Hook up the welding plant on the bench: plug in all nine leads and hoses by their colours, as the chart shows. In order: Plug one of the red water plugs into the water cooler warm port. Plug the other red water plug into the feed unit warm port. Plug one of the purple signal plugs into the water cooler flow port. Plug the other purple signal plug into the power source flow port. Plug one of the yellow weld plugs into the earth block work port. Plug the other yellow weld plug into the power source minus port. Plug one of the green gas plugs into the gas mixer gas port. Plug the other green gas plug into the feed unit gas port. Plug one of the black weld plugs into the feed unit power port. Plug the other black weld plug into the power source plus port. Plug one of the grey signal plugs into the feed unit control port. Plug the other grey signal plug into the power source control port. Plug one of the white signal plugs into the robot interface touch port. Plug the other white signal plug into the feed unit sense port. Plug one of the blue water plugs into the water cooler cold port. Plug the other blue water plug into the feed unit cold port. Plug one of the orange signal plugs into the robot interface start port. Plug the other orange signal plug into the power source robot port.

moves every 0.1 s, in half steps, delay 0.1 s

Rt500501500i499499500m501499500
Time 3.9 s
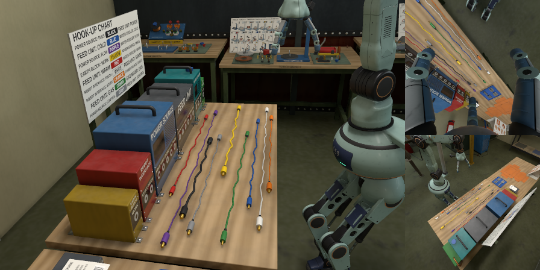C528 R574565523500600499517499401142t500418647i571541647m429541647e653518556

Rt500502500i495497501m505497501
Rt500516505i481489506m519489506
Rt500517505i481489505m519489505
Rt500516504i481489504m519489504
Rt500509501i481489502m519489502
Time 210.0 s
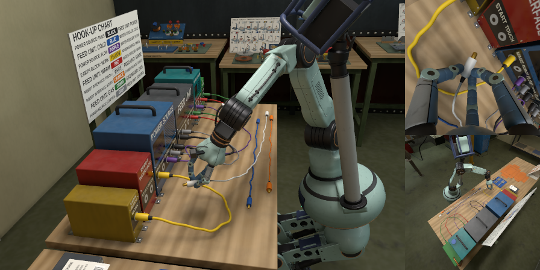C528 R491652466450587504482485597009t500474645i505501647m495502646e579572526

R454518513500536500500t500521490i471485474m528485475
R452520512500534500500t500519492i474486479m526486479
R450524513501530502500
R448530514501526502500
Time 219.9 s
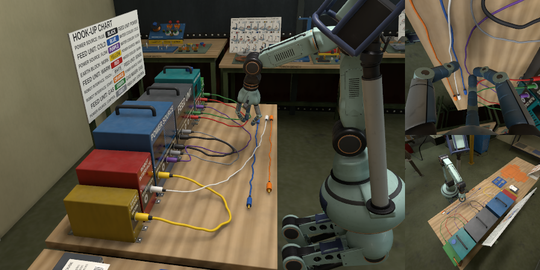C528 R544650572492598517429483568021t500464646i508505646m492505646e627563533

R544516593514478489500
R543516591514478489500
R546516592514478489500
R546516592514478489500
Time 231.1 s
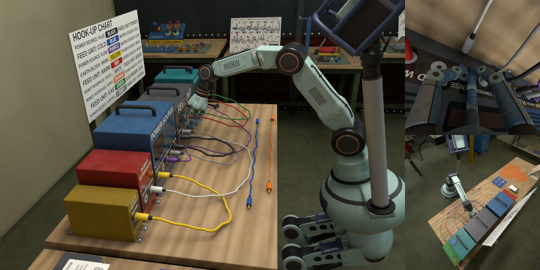C528 R482662584462592492483485403006t500480647i508501648m495501647e582583554

Rt500506500
Rt500493500i501504498m498501500
Rt500486499m496502500
Rm495503500
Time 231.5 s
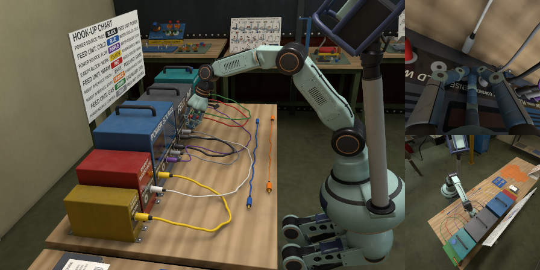C528 R482662584462592492483485403006t500481647i509503648m496501647e582583554

Rt500487500m492504501
Rm490505503
Rm487505505
Rm485505506
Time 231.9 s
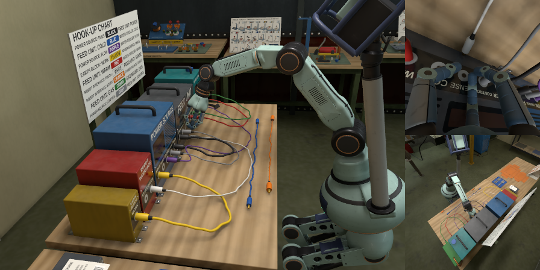C528 R482662584462592492483485403017t500466646i510505647m496502646e582583554

Rt500499500m485504506
Rm486503505
Rm489500503
Rm493498501
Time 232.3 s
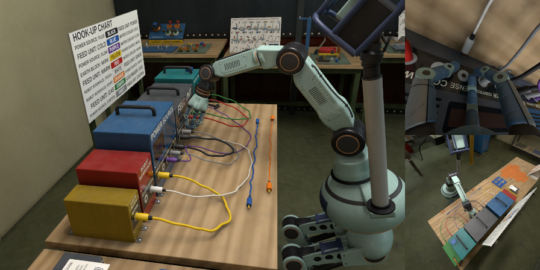C528 R482662584462592492483485403022t500464647i509505646m490504650e582583554

Rm497496499
Rm499495497
Rm499496497
R496498500500508496500m499498497
R497498499499516494500m496501500
R500498500498524492500m493503503
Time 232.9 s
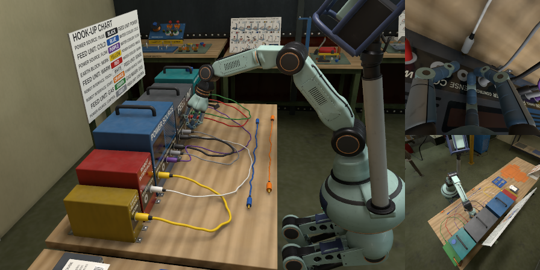C528 R482662584462592493481485403017t500464647i509506646m497500645e582583553

R503498501497530490500i499499500m489506506
R504498500494534490500m488505506
R505498501493536488500m489503505
R505498501493536488500m490500504
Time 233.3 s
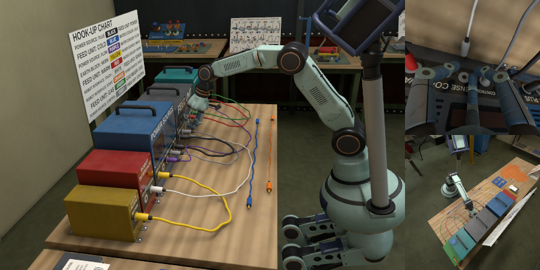C528 R484661583467594499458484411021t500464647i509505647m492505649e582582552

R507498500494538490500m494496502
R508498502492538491500m500493499
R510498501490538492500m508494496
R510500501491536493500m507500496
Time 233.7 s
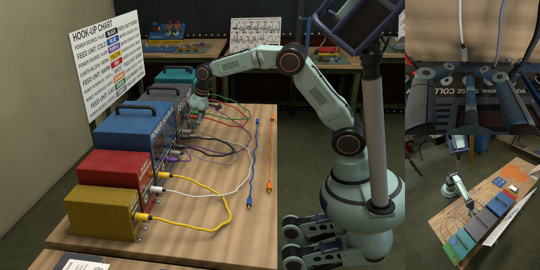C528 R486661584474596502434483427024t500464647i509505647m486501651e581583552

R509498499491534493500m503504498
R510498501491534493500m500505499
R511500503491536493500
R511500503490536495500
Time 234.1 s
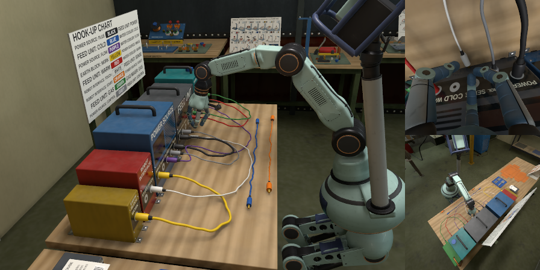C528 R488661584479598502416483449020t500464647i509505647m492503647e580584552

R508500502491536496500
R508500502491536496500
R508500502489534497500
R508500505490534499500
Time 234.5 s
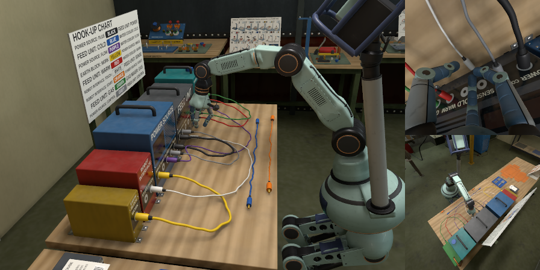C528 R490661584482598500406483472021t500464647i509505647m492504647e580584552

R506500506490534499500
R505500504490536499500
R505500504490536499500m500501499
R505500504489534502500
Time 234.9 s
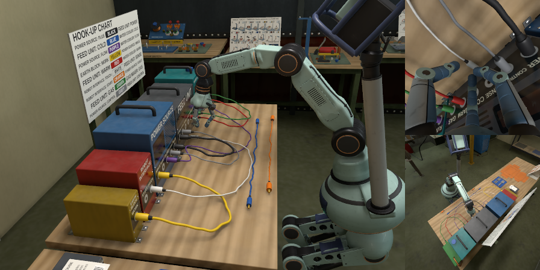C528 R491661585483598497401483503021t500464647i509505647m492504647e580584553

R503500505489534502500
R503500505490536503500
R500502504490536503500
R502500503490536503500
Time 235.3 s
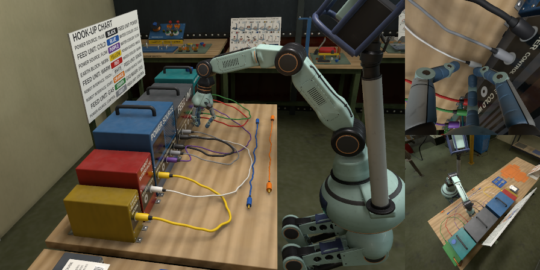C528 R492661586480598494406483531021t500464647i509505647m492505646e582583554

R500502504489534504500
R500500504490534506500
R499500505492534507500
R498502504492536507500
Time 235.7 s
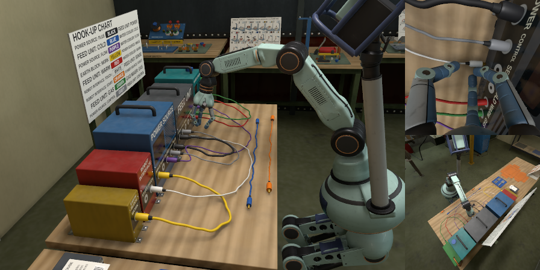C528 R492661587475597493419483556021t500464647i509505647m492505646e584582554

R498504504492536507500
R496502505492536507500
R496500505492536507500
R495502503493534509500
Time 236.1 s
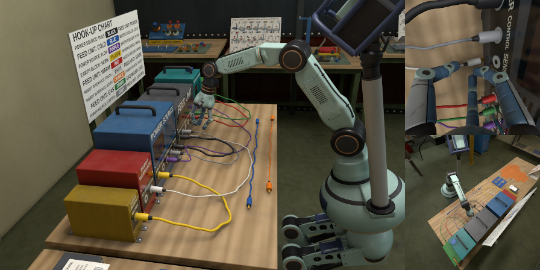C528 R491661588469595495438484577021t500464647i509505647m492505646e586580553

R495502503495534510500
R495502503495534510500
R495502503495536510500
R494502501496536509500
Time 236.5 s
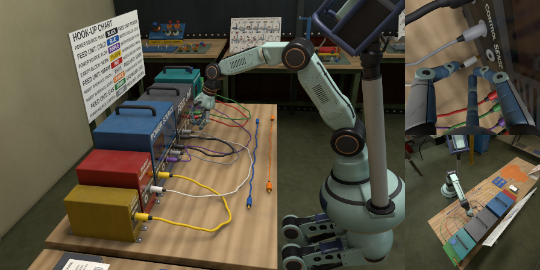C528 R489662589461592500462484591021t500464647i509505647m492505646e588578552

R496502500497534511500
R496504500497534511500
R496502500499536510500
R495502499499532510500
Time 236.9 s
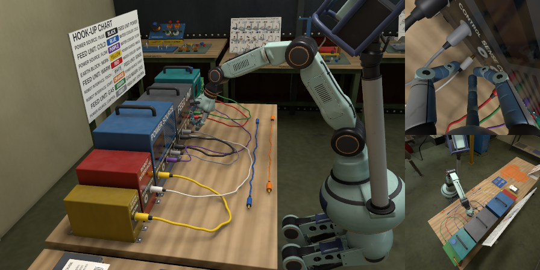C528 R488662590455589509489485598021t500464647i509505647m492505646e590577549

R495502499499530510500
R496502500500524507500
R497500499500516504500
hold
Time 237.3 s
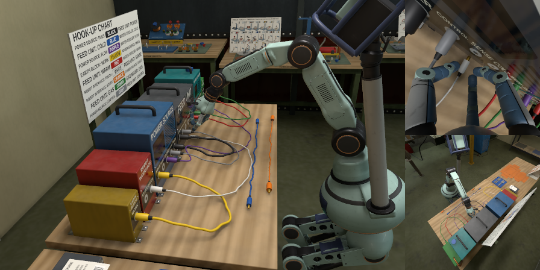C528 R487663590453586517510486598021t500464647i509505647m492505646e591576548

R500500500501502502500
hold
hold
hold
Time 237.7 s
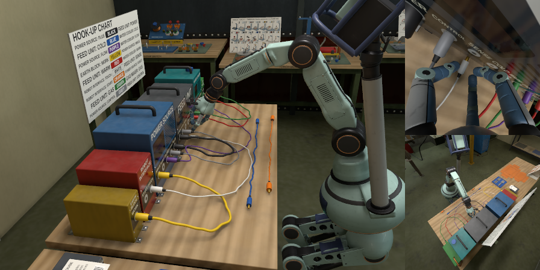C528 R487663590452586519513485598021t500464647i509505647m492505646e591576548

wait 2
R503516505499500498500
R505532509
R506542510496500498500
R506544510
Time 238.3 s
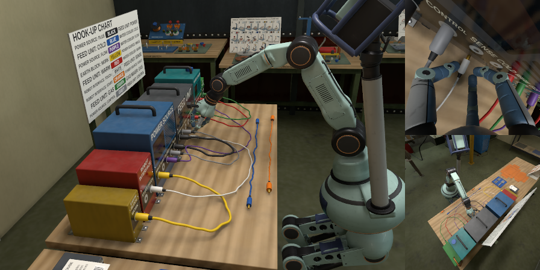C528 R488669591453587518513487598021t500464647i509505647m492505646e589577549

R505542509497500499500
R504536502
R502528499
R499520498
